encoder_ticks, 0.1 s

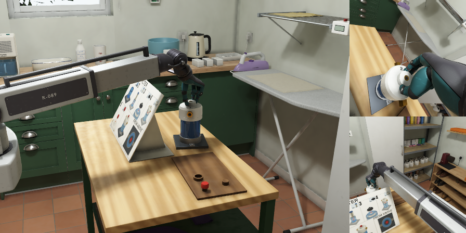R joints -8 96 235 10 -60 -15, 851 155 195, -1 0 -100, 93 36 -1, 35, tips 14 21 122, 25 71 123, 6 72 122, -8 29 70, -16 30 60. Torso joints 677. Base. Camera 112 -1201 690, 41 84 -34, 90 -44 0
1957,3135,235,2157,1364,1873,35,14,21,122,25,71,123,6,72,122,-8,29,70,-16,30,60,677,0,0,2048

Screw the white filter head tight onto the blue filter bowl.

1902,3135,230,1882,1349,2331,20,17,35,119,23,63,122,6,66,121,-8,28,66,-16,30,59,677,0,0,2048
